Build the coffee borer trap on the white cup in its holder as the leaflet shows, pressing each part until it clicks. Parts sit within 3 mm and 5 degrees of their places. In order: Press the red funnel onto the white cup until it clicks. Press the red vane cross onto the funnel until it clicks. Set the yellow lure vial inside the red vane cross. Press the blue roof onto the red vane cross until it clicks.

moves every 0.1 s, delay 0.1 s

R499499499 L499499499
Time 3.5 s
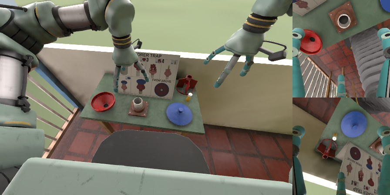C553 R576565331500600500400500508142t500418647i571541647m429541647e624526284 L480578338500600500600500492142t500582647i571459647m429459647e412528322

B504501506
B512505518
B520509530
B522510532
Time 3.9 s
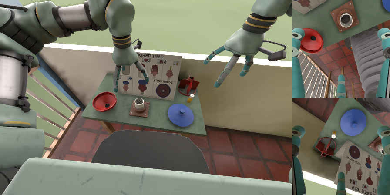C552 R575565332499600500400499509142t500418647i571541647m429541647e624527284 L480578338500600501600500492142t500582647i571459647m429459647e413528324

B515506522
R499498498
hold
hold
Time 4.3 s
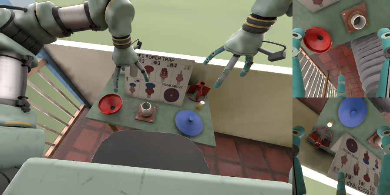C553 R576566330501600499400501509142t500418647i571541647m429541647e625526281 L481579336501600499600499492142t500582647i571459647m429459647e414528319

hold
hold
hold
hold
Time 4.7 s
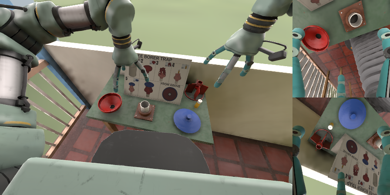C552 R576565332500600500400500509142t500418647i571541647m429541647e624526285 L480578338500600500600500492142t500582647i571459647m429459647e412528323

hold
hold
hold
hold
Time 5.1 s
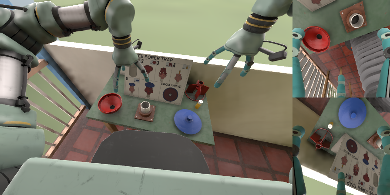C553 R576565331500600500400500508142t500418647i571541647m429541647e624526284 L480578337500600500600500492142t500582647i571459647m429459647e412528322

hold
hold
hold
Lt500503499i502499499m498499499
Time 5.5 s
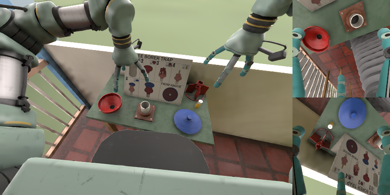C553 R576566332500600500400500508142t500418647i571541647m429541647e624526284 L480578338500600500600500492142t500582647i571459647m429459647e412528322

Lt500511494i510494495m490494495
Lt500520487i518490488m482490488
Lt500522483i521488484m479488484
Lt500517486i516491487m484491487
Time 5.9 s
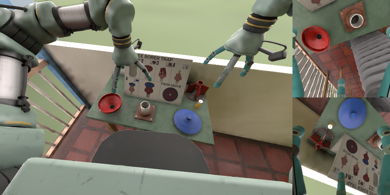C553 R576565331500600500400500508142t500418647i571541647m429541647e624526284 L480578338500600500600500492142t500597638i583452639m417452639e412528322

Lt500508493
Lt500502497
Lt500500499
Rt500502500i499499500m501499500 Lt500498501i498501501m502501501
R500501502500498500500t500510500i492495500m508495500 L496501499500498500500t500491509i490506507m510506507
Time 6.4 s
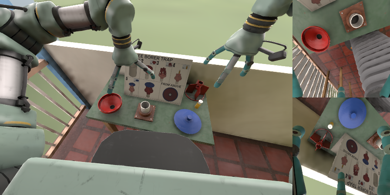C553 R576565331500600500400500509142t500418647i571541647m429541647e624526284 L480578338500600500600500492142t500608627i596445629m404445629e412528322

R502504506500495500500t500512500i490494500m510494500 L492504499500494500500t500487511i489506508m511506508
R505509514500490500500t500510500i491495500m509495500 L486508500500489500500t500488510i491505506m509505506
R508514520500485500500t500507499i491495499m509495499 L481513501500484500500i492504505m508504505
R510518527500480500500t500506500i491495500m509495500 L476516502500479500500t500494504i498501501m502501501
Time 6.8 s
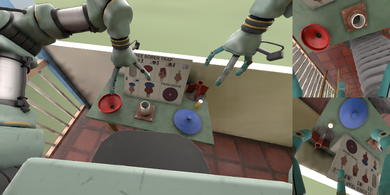C553 R577567334500600500400500503122t500431647i560534647m440534647e624527285 L478580338500600500600500498142t500595639i585451637m415451637e411529322

R512521531501477500500t500505500i491495500m510495500 L472520503500476500500t500484507i485509507m515509507
R513523534501475500500t500506500i490494500m510494500 L469521503500474500500t500499500i498501501m502501501
R514524536501475500500t500507500i490494500m510494500 L468522503500473500500t500489504i482510508m518510508
R514525536501474499500t500508500i490494500m510494500 L469522503501473500500t500506498i505497498m495497498
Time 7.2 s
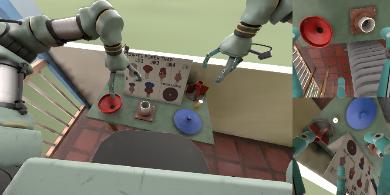C553 R581575345499600499403499476096t500440647i546527647m454527647e622529289 L469587339500600500596500526142t500586643i575457642m425457642e402536319

R514526536501474499500t500508500i490494500m510494500 L469523503500473500500t500503499i505497498m495497498
R514526535501474499500t500508500i490494500m510494500 L469523503500473500500t500508496
R514526535501474500500t500508500i489494500m510494500 L469524502500473500500
R514527534500474500500t500509500i495498500m505497500 L470524502500472500500
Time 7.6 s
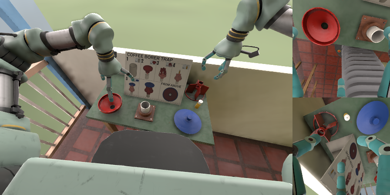C553 R585582355500600500411500454074t500449647i536521647m464521647e619532292 L461593340500600500587500549142t500591641i579454641m421454641e396540316

R513528534501474500500t500512500i495497500m505497500 L471525502500472500500
R513530532501474500500t500512500 L472525503500472500500
R512532531501474500500t500502500i496497499m504498499 L473527503500473500500
R511533527501475499500t500513496i481489493m519489493 L474528502500473501500
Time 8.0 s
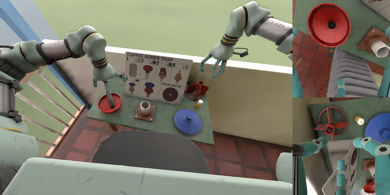C553 R590592367500600500430499429055t500462647i530517647m470517647e613536299 L451602341501600500566500575142t500592640i579454641m421454641e388548311

R510534524501476499500t500502499i498499499m502499499 L476529502500473501500
R507533517501479499500t500502500i504503501m496502501 L479530501500473501500
R505532511501483500500t500498502 L483531501501474500500
R503529506501489500500 L487530500501477500500
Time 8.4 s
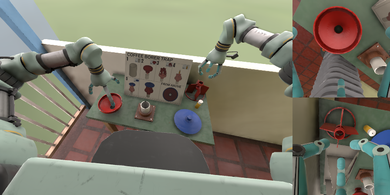C553 R592601373500600500447500415047t500466646i526515646m474515646e609540303 L445610342500600499546501589142t500592640i579454641m421454641e385553308

R501526502 L492528500501481500500
R500519500500497500500 L495526499500487500500
R500511499 L498525499
L499519499500497500500
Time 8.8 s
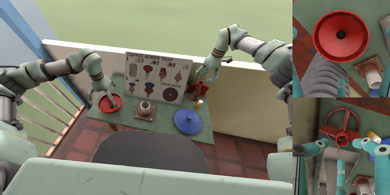C553 R593609374500600500453500412051t500466647i529517646m471516646e608545305 L442619343500600500527500596142t500592640i579454641m421454641e382559306

hold
L500504499
hold
hold
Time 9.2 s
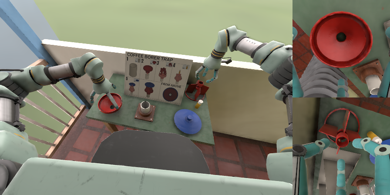C553 R593610374500600500453500412051t500466647i529517646m471516646e608546305 L442623343500600500526500597142t500592640i579454641m421454641e382562305

hold
hold
hold
R500498497 L500498498
R500497497
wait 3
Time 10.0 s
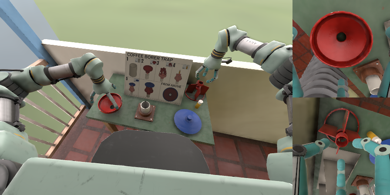C553 R593610374500600500453500412051t500466647i529517646m471516646e608546305 L442623342500600500526500597142t500592640i579454641m421454641e382562305

hold
L501505498
L501513498
L501521498
L501526499
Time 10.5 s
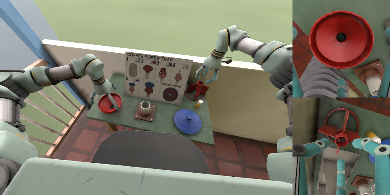C553 R593610374500600500453500412051t500466647i529517646m471516646e608546305 L442625342500600500526500597142t500592640i579454641m421454641e382562305

L501525499
L500521498
L500514499
hold
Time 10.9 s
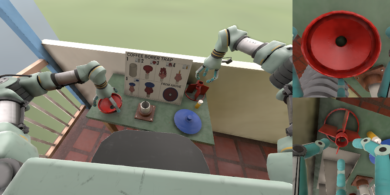C553 R593610374500600500453500412051t500466647i529517646m471516646e608546304 L442634342500600500526500597142t500592640i579454641m421454641e383567305

hold
hold
hold
Lt500495503i497502502m503502502
Lt500487506i490506506m510506506
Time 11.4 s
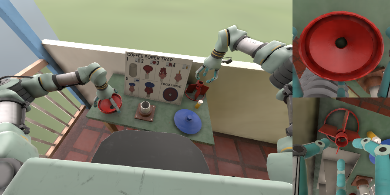C553 R593610374500600500453500412051t500466647i529517646m471516646e608546305 L442634342500600500526500597142t500592640i579454641m421454641e383568305

hold
Lt500492503i491505504m509505504
Lt500498501m507504502
Lt500492502i475515506m524514506
Lt500472505i451528503m548528503
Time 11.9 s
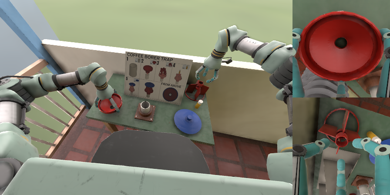C553 R593610374500600500453500412051t500466647i529517646m471516646e608546305 L442634342500600500526500597142t500581646i571459645m430459646e383568305

Lt500454504i433538494m566538494
Lm565536494
Li436537493m564535493
Li436538493
Li436539493m564536493
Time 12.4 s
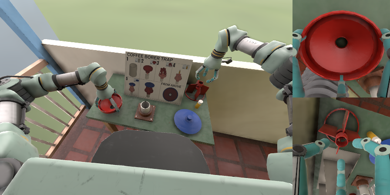C553 R593610374500600500453500412051t500466647i529517646m471516646e608546305 L442634342500600500526500597142t500581646i568461646m433462647e383568305

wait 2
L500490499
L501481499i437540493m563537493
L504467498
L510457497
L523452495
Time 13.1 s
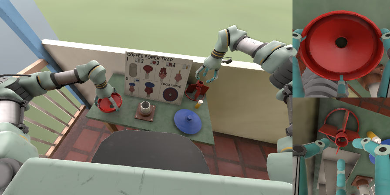C553 R593610374500600500453500412051t500466647i529517646m471516646e608546304 L443630342500600500526500597142t500581646i568461646m433462647e383566305

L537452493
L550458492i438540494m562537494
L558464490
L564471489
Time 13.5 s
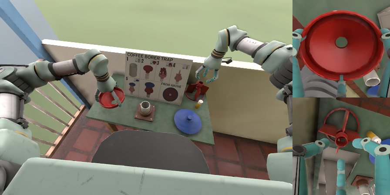C553 R593610374500600500453500412051t500466647i529517646m471516646e608546305 L451617341500600500526500597142t500581646i568461646m433462647e388559311

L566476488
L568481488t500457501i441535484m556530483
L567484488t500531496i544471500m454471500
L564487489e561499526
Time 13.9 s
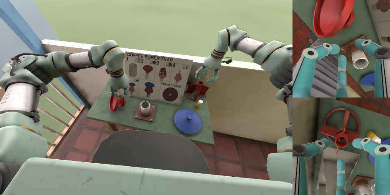C553 R593610374500600500453500412051t500466647i529517646m471516646e608546304 L471609338500600500526500597020t500536650i509498641m492497641e403556321

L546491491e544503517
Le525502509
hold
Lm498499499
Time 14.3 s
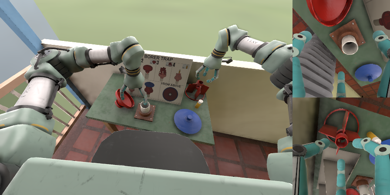C553 R593610374500600500453500412051t500466647i529517646m471516646e608546304 L487606335500600500526500597132t500574647i564464648m436463647e418555327

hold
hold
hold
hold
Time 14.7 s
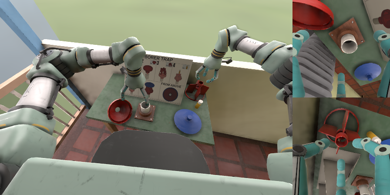C553 R593610374500600500453500412051t500466647i529517646m471516646e608546304 L488606335500600500526500597134t500575646i565463647m435463647e419555327

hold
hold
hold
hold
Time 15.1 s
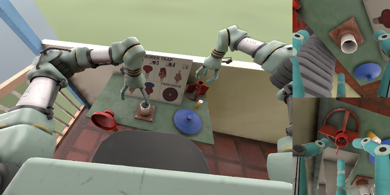C553 R593610374500600500453500412051t500466647i529517646m471516646e608546304 L488606335500600500526500597134t500575646i565463647m435463647e418555327

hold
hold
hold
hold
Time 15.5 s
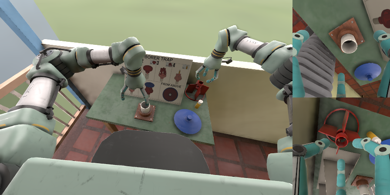C553 R593610374500600500453500412051t500466647i529517646m471516646e608546304 L488606335500600500526500597134t500575646i565463647m435463647e418555327

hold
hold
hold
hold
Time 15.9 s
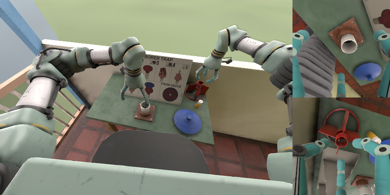C553 R593610374500600500453500412051t500466647i529517646m471516646e608546304 L488606335500600500526500597134t500575646i565463647m435463647e418555327

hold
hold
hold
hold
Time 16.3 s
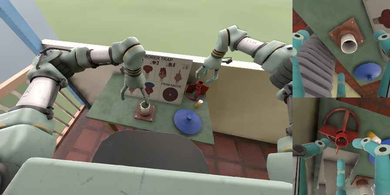C553 R593610374500600500453500412051t500466647i529517646m471516646e608546304 L488606335500600500526500597134t500575646i565463647m435463647e418555327

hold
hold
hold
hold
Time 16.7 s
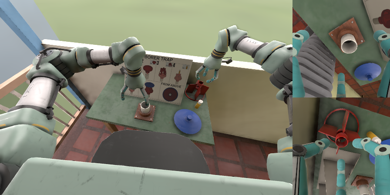C553 R593610374500600500453500412051t500466647i529517646m471516646e608546304 L488606335500600500526500597134t500575646i565463647m435463647e418555327

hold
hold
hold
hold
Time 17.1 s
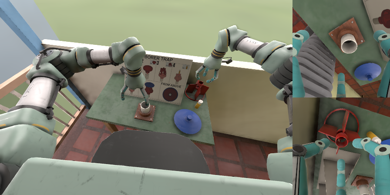C553 R593610374500600500453500412051t500466647i529517646m471516646e608546304 L488606335500600500526500597134t500575646i565463647m435463647e418555327

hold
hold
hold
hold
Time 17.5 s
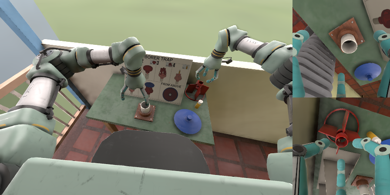C553 R593610374500600500453500412051t500466647i529517646m471516646e608546304 L488606335500600500526500597134t500575646i565463647m435463647e418555327

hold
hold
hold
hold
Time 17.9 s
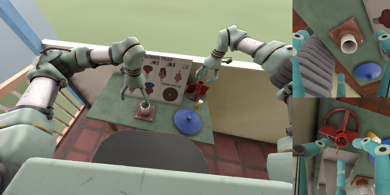C553 R593610374500600500453500412051t500466647i529517646m471516646e608546304 L488606335500600500526500597134t500575646i565463647m435463647e418555327

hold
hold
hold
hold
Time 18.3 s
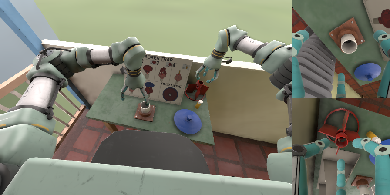C553 R593610374500600500453500412051t500466647i529517646m471516646e608546304 L488606335500600500526500597134t500575646i565463647m435463647e418555327

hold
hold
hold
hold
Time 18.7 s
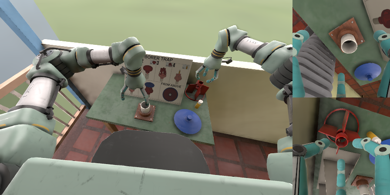C553 R593610374500600500453500412051t500466647i529517646m471516646e608546304 L488606335500600500526500597134t500575646i565463647m435463647e418555327

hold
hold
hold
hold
